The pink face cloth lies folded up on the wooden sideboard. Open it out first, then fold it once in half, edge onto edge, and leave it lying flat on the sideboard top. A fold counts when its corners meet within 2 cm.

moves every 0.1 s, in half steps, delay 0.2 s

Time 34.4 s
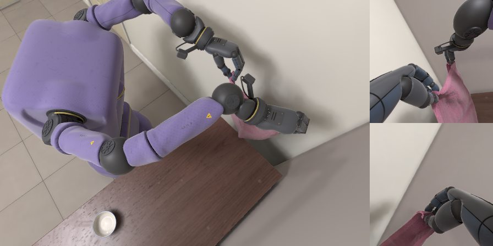C567 R565619294554584499575451455000t517534604i526551606m507551606e455615276 L533619337538584461416549523000t515469606i526453608m507453608e459617423

hold
hold
hold
hold
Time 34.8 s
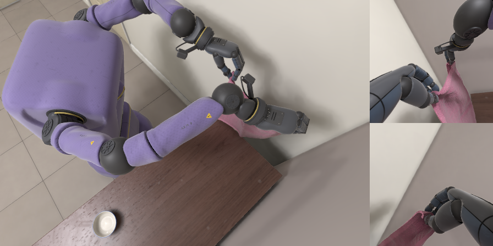C567 R565619294554584499575451455000t517534604i526551606m507551606e455615276 L533619337538584461416549523000t515469606i526453608m507453608e459617423

hold
hold
hold
hold
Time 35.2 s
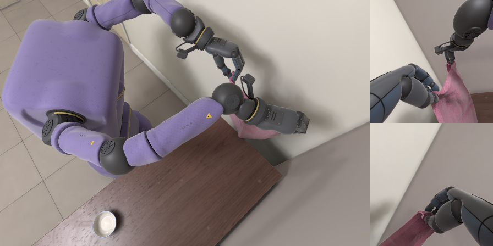C567 R565619294554584499575451455000t517534604i526551606m507551606e455615276 L533619337538584461416549523000t515469606i526453608m507453608e459617423

hold
hold
hold
hold
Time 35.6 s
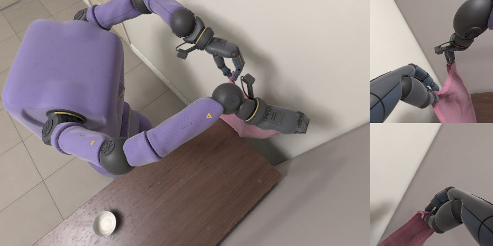C567 R565619294554584499575451455000t517534604i526551606m507551606e455615276 L533619337538584461416549523000t515469606i526453608m507453608e459617423

hold
hold
hold
hold
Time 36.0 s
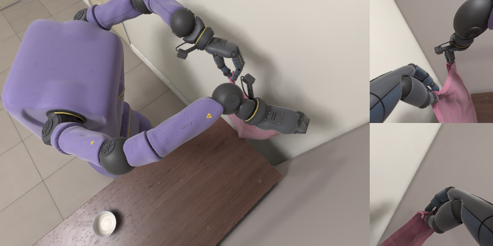C567 R565619294554584499575451455000t517534604i526551606m507551606e455615276 L533619337538584461416549523000t515469606i526453608m507453608e459617423

hold
hold
hold
hold
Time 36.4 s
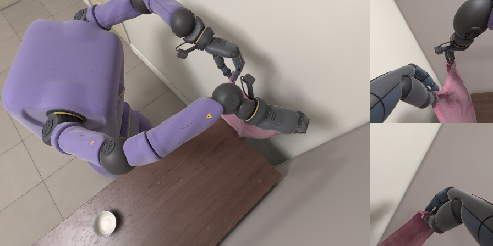C567 R565619294554584499575451455000t517534604i526551606m507551606e455615276 L533619337538584461416549523000t515469606i526453608m507453608e459617423

hold
hold
hold
R490506497501502502500 L492506498499500502500
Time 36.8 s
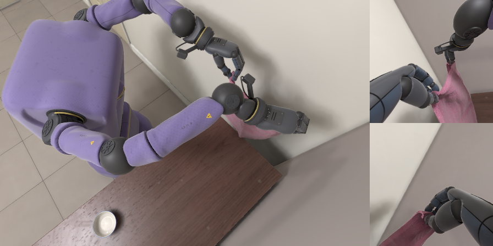C567 R565619294554584499575451455000t517534604i526551606m507551606e455615276 L533619337538584461416549523000t515469606i526453608m507453608e459617423

R486518492503508505500 L487518495501498504500
R479534484506514508500 L481536487500498506500
R471548476507518512500 L473548483500498508500
R464558470507524514500 L467558477499498510500
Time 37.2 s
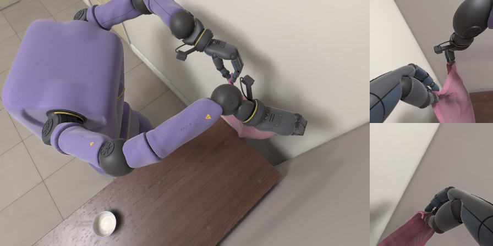C567 R564622293553585499575453453000t517534604i526551606m507551606e455615275 L532622337537585462415548522000t515469606i526453608m507453608e459617422

R461562469509530515500 L460562473499500512500e506518493
R459560469509532515500 L456560470499500512500
R459554469507532514500e502508494 L456554472497500512500
R459550469505532514500e502504499 L456552472497500512500
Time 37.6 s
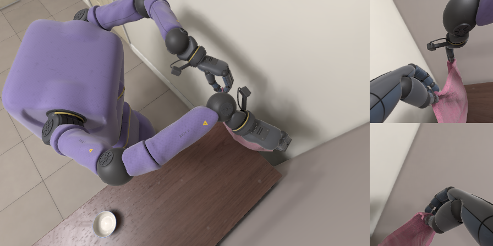C567 R557634287544590496569464438000t517534604i526550606m507550606e453618270 L525634331531587462411541521000t515469606i526453608m507453608e461621422

R459548469505534514500 L456552472497502512500
R459550469507534514500 L454550469496502509500
R461552469507534514500 L454552469496500509500
R461550469505534512500 L456550470495500511500
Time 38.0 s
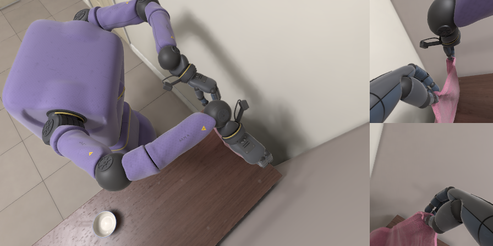C567 R548646279533594491555473421000t516534604i526550606m507550606e452619267 L516646324523588460408534521000t515469606i526453608m507453608e462625419

R459548469505534512500 L454548469495502511500e501520480
R457546468506534510500 L454544469495504511500e501522482
R455542468506534508500 L454540469493504511500e503530482
R455542466506534508500 L452540469491504510500e503532482
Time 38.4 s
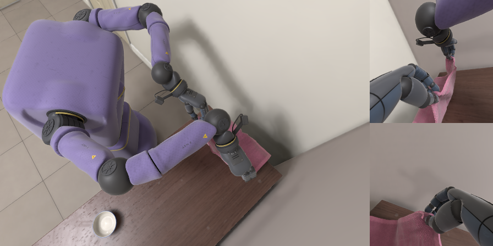C567 R540658272521597489535482408000t516534604i526550606m507550606e453623265 L507658317516588456406528521000t515469606i526453608m507453608e463630416

R456542464506536508500 L452538471491506510500e502530484
R455540466504536507500 L452536469491506510500e501530482
R453540465505536505500 L452538469491506510500
R453540465505534505500 L452538469491506510500
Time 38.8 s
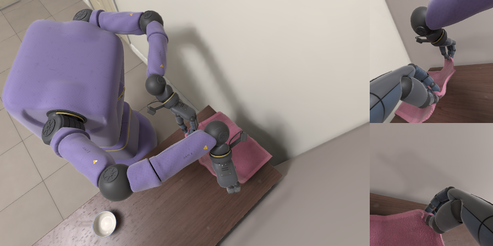C567 R531668264512599489511488401000t516534604i526550606m507550606e452626261 L497667310508587451405522523000t515469606i526453608m507453608e463635412

R455540466507534506500 L452536469491506510500
R455540466506536508500e496520491 L452536469491504510500
R455540466504536507500e498516493 L454538469491504510500
R459534469505532505500e498520491 L458534472493504511500e493544480
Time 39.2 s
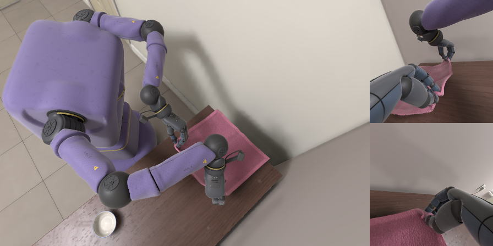C567 R521678256505599491486492401000t516534604i526550605m507550606e450631257 L487676302499584445405516525000t515469606i526454608m507454608e463642408

R466530472505526505500 L464528478494504509500e494550484
R474520481503518503500 L475518485495504505500e495540488
R484510490501512502500 L482510491497502503500
R491502496
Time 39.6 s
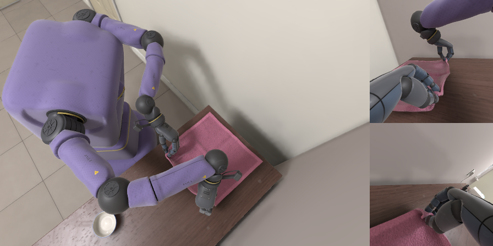C567 R513686249499600495463495407000t516534604i526550605m507550605e448635254 L478684296492580441404510528000t515469606i526454608m507454608e462651404

hold
L499498502
hold
hold
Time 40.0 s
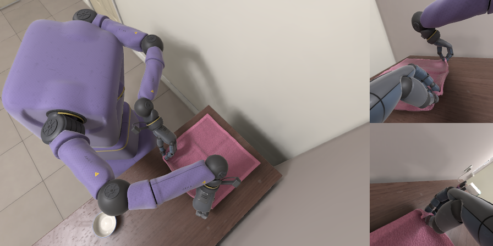C567 R511688247497600496458495409000t515534604i526550605m507550605e448636254 L476685294490579440404509528000t515469606i526454608m507454608e461653403

R497496503
Lt503484495i500510495
R498496501 L497496503t503490497i500505497m500503498
R496498499t502507498i500494498 L495498505t502500499i500497499m500496499
R495498497t502502499i500497499m500499500 L492500506t502504499i500493499m500493499
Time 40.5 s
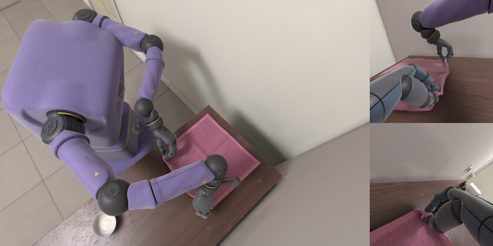C567 R511688247497600496458495409000t515534604i526550605m507550605e448636254 L476686294490579440405509528000t515469606i526454608m507454608e461653403

R495498497t501494501i500503501m500504501 L492500506t502506499i500493499m500493499
R495498497t501490502i500506501m500506501 L492500506t501508499i500492499m500492499
R495498495t501488502i500509501m500509501 L490500506t500507500i500493500m500493500
R495498495 L488500507i500496500m500496500
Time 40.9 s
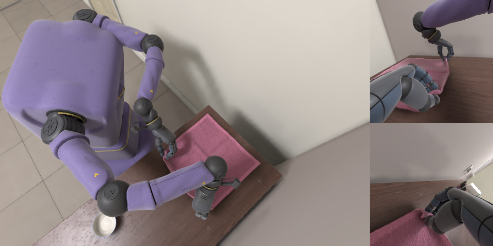C567 R510689246497600496458495409005t516531604i526552606m507552606e448636253 L475686295490579440404509528011t517473605i526446607m507446607e461654403

R494498492t500493500i500506500m500506500 L487500509502502499500t500505500i500496500m500496500
R493498488i500503500m500503500 L485500511505504497500t500503500
R494498484t500496500i500504500m500504500 L483498510507504498500t500505500i500496500m500496500
R492498481 L482498512509504498500i500497500m500497500
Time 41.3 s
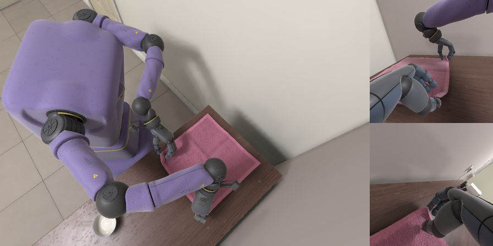C567 R509689244497600496458495409024t517521606i526560607m507560607e447636252 L473687296490580441405509529023t517479605i526440606m507440606e461654404

R492496481t500496500i500503500m500503500 L482496514509504496500t500504500i500496500m500496500
R492494483 L484494514509504496500
R493490486 L488490515511506497500
R493480488500496500500 L497478520514510493500
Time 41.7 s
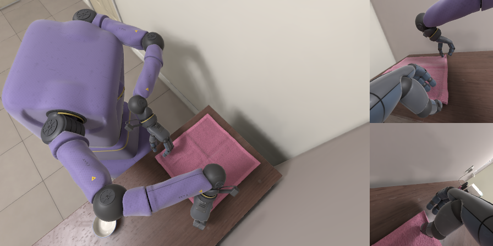C567 R509689240497600496458495409031t516517606i526564607m507564607e445637250 L469687298490584447406509533032t517483605i526436607m507436607e462652405

R492468492501494498500 L508464525517514492500e505458514
R490460499499492498500 L519454530519516492500e505450520
R485460511498486499500 L529454532519518492500
R478466527500478500500 L538464535517520492500
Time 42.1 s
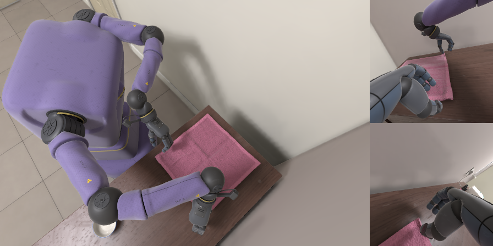C567 R507685237498600496461495408033t516516606i526564607m507564607e443636248 L470682303490590457409509541034t516484605i526435607m507435607e463646407

R470476544500474500500e473488483 L543476534515520491500
R462484558500468500500e473488483 L549488533513520491500
R458490566500466500500 L553496535511520490500
R457492569500464500500 L554498537510520492500
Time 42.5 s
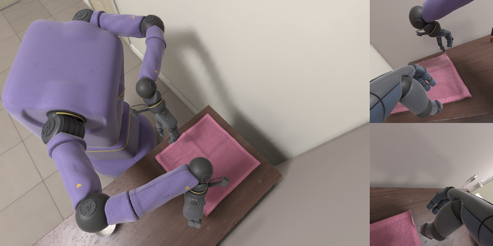C567 R503679244500600495477495403033t516515606i526564607m507564607e437633245 L479676310490595470417509555034t516484605i526435607m507435607e464639412

R459490570500464500500 L552496536508518492500
R457490571499464502500 L553498535508518492500
R457492569499464502500 L553498535510520492500e503506511
R457492569502464501500 L553498535511520490500e502504509
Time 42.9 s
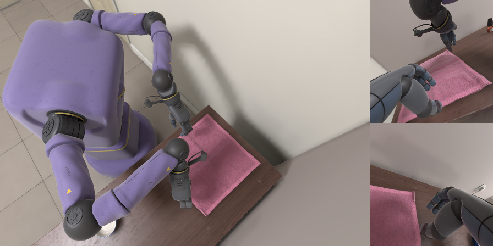C567 R494678259501600494504494400033t516515606i526564607m507564607e431632241 L491676318492597478426509567034t516484605i526435607m507435607e465639418

R457492569502464501500 L553496535509518490500e501504504
R457492569499464502500e500480506 L553496535508518492500e502512501
R460494568499466502500i500501500m500501500e503472511 L553498535508520492500t500501500e501514496
R463502563500470500500e508480510 L551508534508518492500
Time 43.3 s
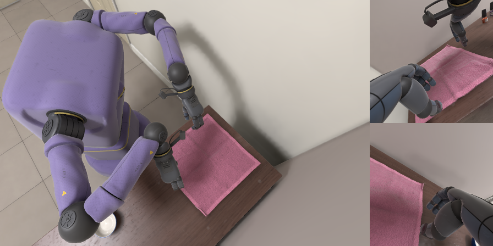C567 R485677273502600495531494405033t516515606i526564607m507564607e429632239 L503676325496599486437508577034t516484605i526435607m507435607e466640420

R464510557500472500500t500499500i500502500m500502500 L548512529507516489500i500499500m500499500
R468520550500478500500 L545520524504514491500
R475522539498484499500 L538522520502510492500
R482516528498490499500 L527520517502506494500
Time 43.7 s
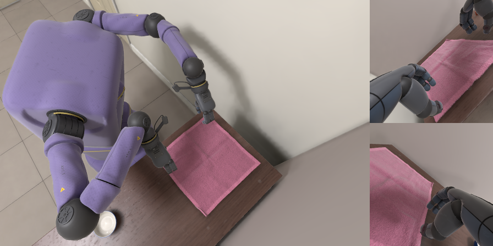C567 R477678286504600495551494414035t516515606i526566607m507566607e430627241 L514678332500600492448507585035t516485605i526435607m507435607e466643420

R489510518500494500500 L516510510501504496500
L505502505
hold
hold
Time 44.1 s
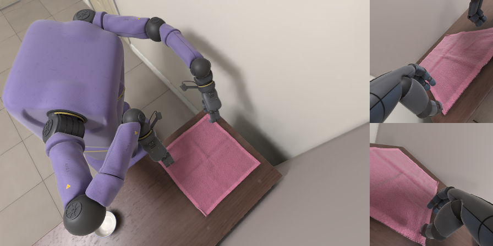C567 R474682291504600494557493418036t516515606i526566607m507566607e433628243 L520682335503600493452507587035t516485605i526434607m507434607e466646418

R494502507500502500500 L497502505
R489510510498506499500 L496510509501502498500
R486518515498512499500 L495520513501504498500
R483522516500514500500 L492524514
R484520514500512500500e525492523 L492522514500502500500
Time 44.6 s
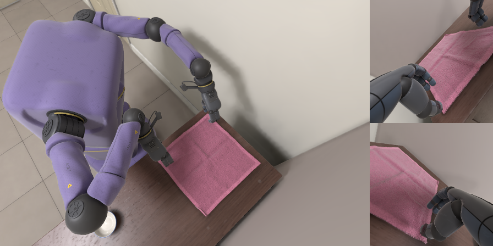C567 R474684292504600494556493417036t516515606i526566607m507566607e435628245 L520683335503600494452507588035t516485605i526434607m507434607e466647419

R487514511500510500500e518488517 L493514511500502500500
R492504506 L496506507500502500500
hold
R498498501
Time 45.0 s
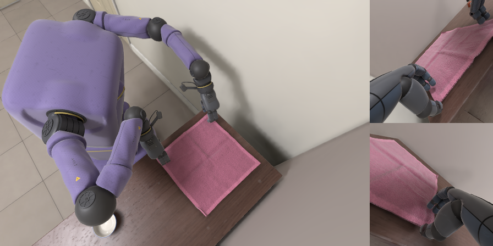C567 R471688295504600494548493412036t516515606i526566607m507566607e440626249 L519688338504600494454507588035t516485605i526434607m507434607e466650423

hold
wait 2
R498498501 L496498501
R498502501 L496502501
R498506501 L498506501
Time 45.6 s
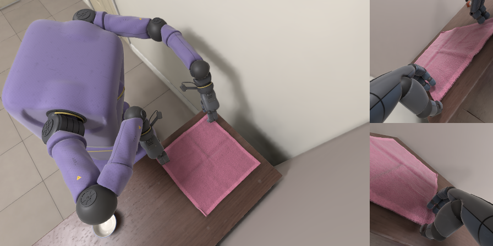C567 R470689295503600494547493412036t516515606i526566607m507566607e440627249 L519689338503600494454507589035t516485605i526434607m507434607e467650423

R499508502 L497508503
R499508502 L497506503
R498506501 L497506503
R498506501 L498506501
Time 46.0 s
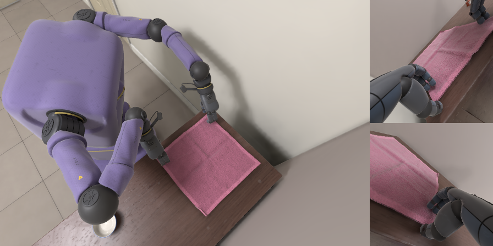C567 R471691295503600494547493412036t516515606i526566607m507566607e441627249 L519691338503600494455507589035t516485605i526434607m507434607e467651423

R498506501 L498506501
R498496501t501499500 L498494501
hold
hold
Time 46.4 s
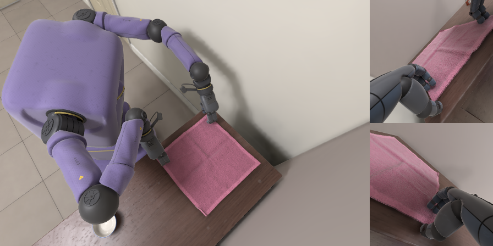C567 R470692295504600494547493412035t516515606i526566607m507566607e441628249 L519692338504600494454507589035t516485605i526434607m507434607e466652423

hold
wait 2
L497498503
L497502503
L498506501
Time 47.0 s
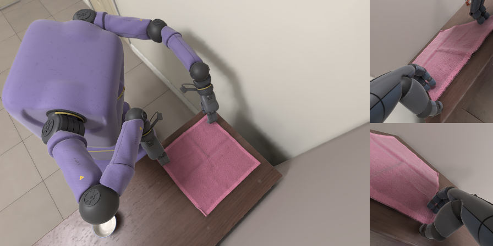C567 R470691295503600494547493412036t517514606i526566607m507566607e441628249 L519691338504600494454507589035t516485605i526434607m507434607e467652423

L498506501
L498498501
Lt501500500
hold
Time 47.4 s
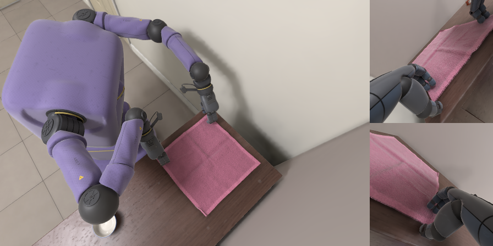C567 R470691295503600494547493412036t517514606i526566607m507566607e441628249 L519692338504600494454507589036t516485605i526434607m507434607e466652423

L495496503
hold
hold
R498498499t500503500i500497500m500497500 L498500499t500497500i500503500m500503500
R501500498i500497499m500498499 L501500498i500502500m500501500
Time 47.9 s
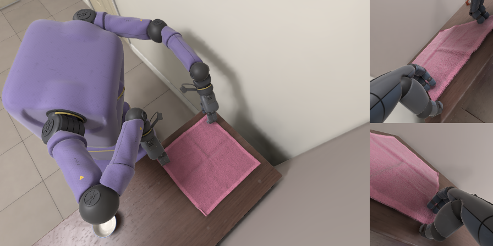C567 R470691295503600494547493412037t517514606i526566607m507566607e441628249 L519692338503600494454507589036t517485605i526434607m507434607e467652423

R501500496t500505500i500495500m500495500 L499500496t500492499i500505499m500503499
R502500494t500505500i500495500m500495500 L501500496t500491499i500505499m500503500
R502500494i500495500m500495500 L501500496t500489498i500508498m500504499
R501500496t500505500i500495500m500495500 L501500496t501490498i500508498m500504499
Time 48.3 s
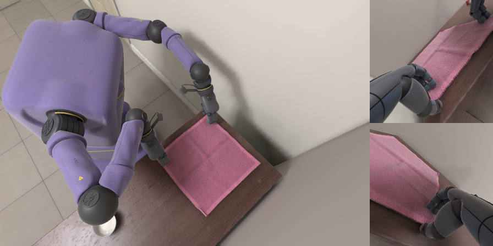C567 R471692294503600494547493412031t517516606i526563606m507563606e441628249 L519692337503600494454507589029t517482605i526437606m507437606e466652422

R501500496t500505500i500495500m500495500 L501500496t501492498i500508498m500504499
R501502496t500511500i500495500m500495500 L499498496t500494499
R501502496t500505500i500495500m500495500 L499498496i500506499m500502500
R502502494t500506500i500495500m500495500 L501498498t500497500m500501501
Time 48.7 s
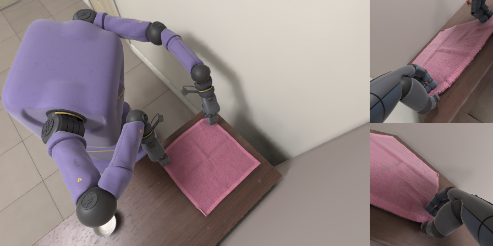C567 R472692293504600494547493412021t517520606i526557607m507557607e440629248 L520692336504600494455507589012t518471603i526443605m507443605e466653420

R502502494t500507499i500495500m500495500 L501500496t500497500i500505500m500501501
R501502496i500495500m500495500 Lt500496500m500501501
R499502498t500507499i500495500m500495500 L499498498t500496499i500505499
R498502499t500505500i500495500m500495500 Lt500496499i500505499m500501500
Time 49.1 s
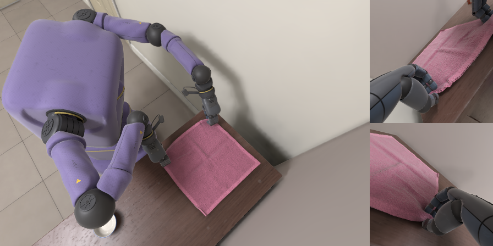C567 R472692292504600494547493412009t517526606i526551607m507551607e439629247 L521692335504600494455507589005t518468603i526447605m507447605e466653418

Rt500505500i500494500m500494500 L498500501t500495499i500505499m500501500
Rt500506500i500494500m500494500 Lm500501500
Rt500502499i500495499m500497499 Li500505499m500501500
Rt500509497i500494497m500496498 Lt500495498i500506498m500502500
